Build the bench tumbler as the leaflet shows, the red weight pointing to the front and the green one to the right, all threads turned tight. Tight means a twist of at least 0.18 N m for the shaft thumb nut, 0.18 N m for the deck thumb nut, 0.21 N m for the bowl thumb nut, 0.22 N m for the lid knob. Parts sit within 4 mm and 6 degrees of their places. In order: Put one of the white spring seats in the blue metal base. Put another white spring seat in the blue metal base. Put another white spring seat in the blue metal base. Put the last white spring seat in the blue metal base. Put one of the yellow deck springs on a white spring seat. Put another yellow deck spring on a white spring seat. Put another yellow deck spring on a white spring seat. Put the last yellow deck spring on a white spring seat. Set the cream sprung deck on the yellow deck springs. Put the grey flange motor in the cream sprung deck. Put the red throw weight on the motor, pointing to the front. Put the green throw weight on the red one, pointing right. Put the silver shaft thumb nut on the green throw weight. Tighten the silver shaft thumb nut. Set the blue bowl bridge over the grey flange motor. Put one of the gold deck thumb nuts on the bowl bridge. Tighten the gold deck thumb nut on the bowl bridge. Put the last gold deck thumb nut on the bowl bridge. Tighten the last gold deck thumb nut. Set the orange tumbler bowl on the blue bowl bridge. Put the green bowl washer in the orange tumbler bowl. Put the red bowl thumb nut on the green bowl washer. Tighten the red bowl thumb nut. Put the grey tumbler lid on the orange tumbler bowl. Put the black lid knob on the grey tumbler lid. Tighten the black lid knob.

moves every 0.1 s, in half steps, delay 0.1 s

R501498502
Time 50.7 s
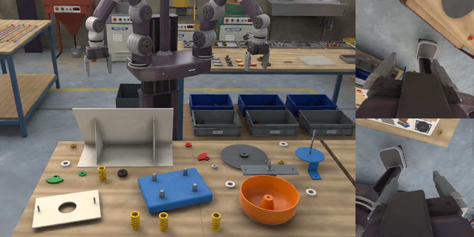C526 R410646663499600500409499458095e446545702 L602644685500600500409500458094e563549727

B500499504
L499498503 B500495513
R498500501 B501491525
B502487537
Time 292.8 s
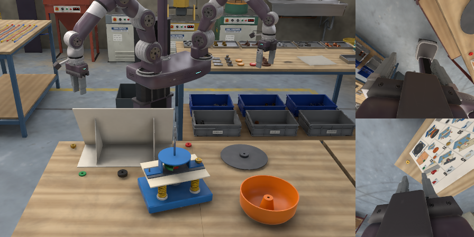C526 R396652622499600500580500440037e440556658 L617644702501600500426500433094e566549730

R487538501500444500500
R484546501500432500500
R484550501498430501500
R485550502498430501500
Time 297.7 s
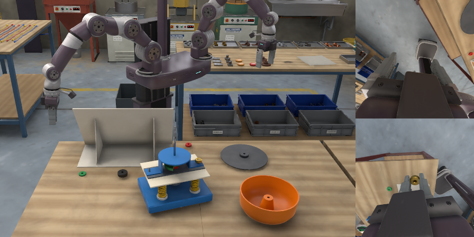C526 R363683612489599493483505598025e414584646 L616644702501600500426500433094e566549730

R463436476495500508500
R471456480497500507500
R479478485496500505500
R485492491
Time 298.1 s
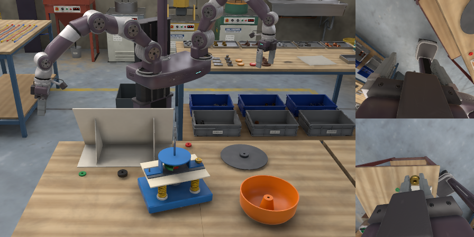C526 R355671606484598490482507598025e415581646 L616644702501600500426500433094e566549730

R494496499
hold
hold
hold
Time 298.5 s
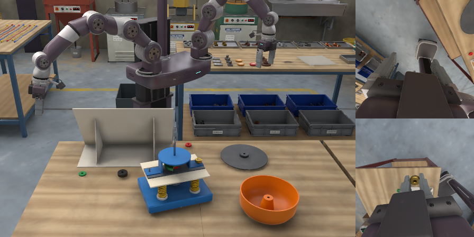C526 R354670606483598489482508598025e414581646 L616644702501600500426500433094e566549730

B500500504
B501499517
B502499535
B502498550
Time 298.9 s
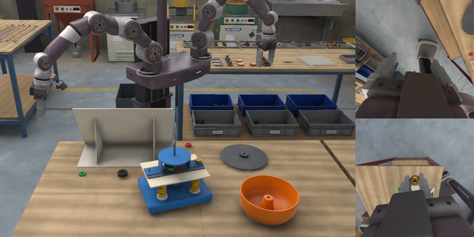C526 R358670600484598488479508597025e416581644 L617644706501600500429500430094e566549731

B502498559
B503498561
R501498502 B503498559
B502498550
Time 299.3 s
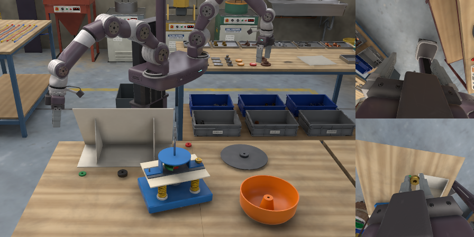C526 R383670577486598486462508592025e431581630 L619644727501600500442500418094e564549742

B501499535
B501500517
B501499511
B502496520
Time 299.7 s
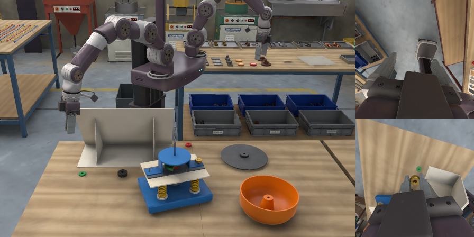C526 R397670566487598484453508588025e442581623 L618644738501600500450500413094e562549749

B504492536
B505489550
B506488559
B507488562
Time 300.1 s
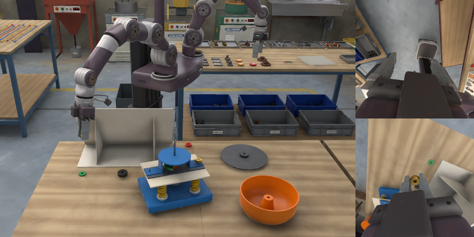C526 R417670552490598483443508582025e452581615 L615644749501600500461500408094e558549753

B506489557
B505490548
B504493534
B502497515
